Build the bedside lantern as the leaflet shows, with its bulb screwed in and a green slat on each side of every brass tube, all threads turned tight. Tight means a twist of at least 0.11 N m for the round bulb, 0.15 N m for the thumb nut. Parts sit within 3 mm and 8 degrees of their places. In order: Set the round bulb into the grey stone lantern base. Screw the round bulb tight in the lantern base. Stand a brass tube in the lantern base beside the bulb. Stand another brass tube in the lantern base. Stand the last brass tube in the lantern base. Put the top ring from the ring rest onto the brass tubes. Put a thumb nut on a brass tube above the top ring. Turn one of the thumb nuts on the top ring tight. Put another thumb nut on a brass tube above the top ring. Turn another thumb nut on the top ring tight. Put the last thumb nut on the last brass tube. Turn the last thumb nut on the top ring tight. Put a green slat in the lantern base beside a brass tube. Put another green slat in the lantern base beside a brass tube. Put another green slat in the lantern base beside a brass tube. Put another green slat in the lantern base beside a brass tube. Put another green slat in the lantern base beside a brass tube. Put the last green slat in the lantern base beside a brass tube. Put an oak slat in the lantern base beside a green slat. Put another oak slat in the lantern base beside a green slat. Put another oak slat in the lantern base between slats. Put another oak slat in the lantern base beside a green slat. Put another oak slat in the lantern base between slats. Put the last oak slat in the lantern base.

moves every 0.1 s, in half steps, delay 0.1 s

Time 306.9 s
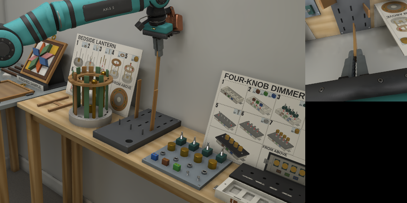C521 R511574580513598518418500557005

R463388497500486500500
R428416494500486500500
R397442492500484500500
R376464490500484500500
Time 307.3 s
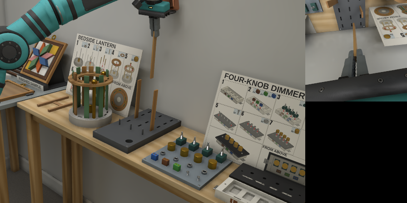C521 R501559579511598519413500550005

R368478490500486500500
R369488492500486500500
R372492489500486500500
R380494491500486500500
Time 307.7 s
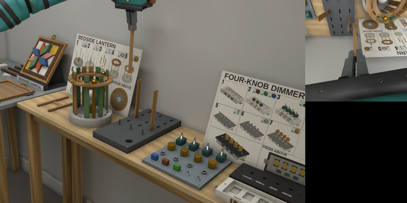C521 R478556577510598520409500542005

R394496492500488500500
R422504495501492502500
R450508495
R476508497
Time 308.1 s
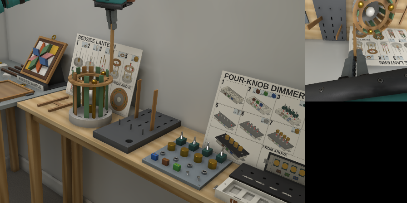C521 R463557576508598521407500537005

R489504496500498500500
R495498498
hold
hold
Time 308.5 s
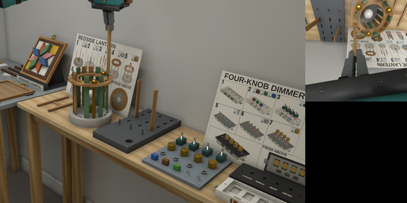C521 R462558576508598521407500536005

R491508500
R487518502
R486524503
R487526502
R491526500
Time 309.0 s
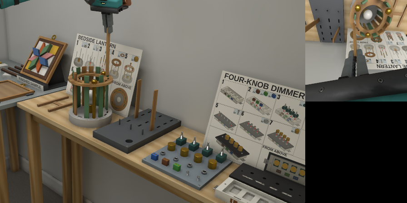C521 R461561577508598521407500536005

R493524499
R496520500
R496518500
hold
